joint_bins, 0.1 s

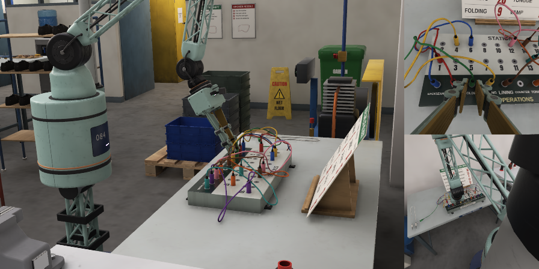R joints -15 49 143 18 -42 7, 649 96 92, 50 -7 -86, -15 -99 0, 21. Torso joints 235. Base. Camera 1190 -1621 633, -35 90 -26, 94 35 -4

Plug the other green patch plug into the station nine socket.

129 119 128 131 141 132 30 128 128 128 128
